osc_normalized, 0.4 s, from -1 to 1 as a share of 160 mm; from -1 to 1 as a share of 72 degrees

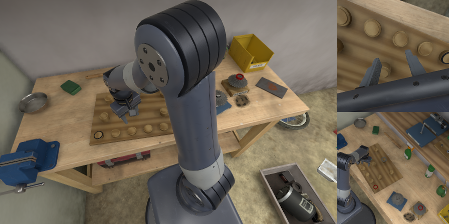R 411 178 103, 1 0 -100, -49 87 0, 51. Camera 9 132 668, 55 -17 -82, -30 -95 0

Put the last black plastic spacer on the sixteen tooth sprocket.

[-0.007, 0.616, -0.058, -0.004, 0.004, 0.143, 0.07]
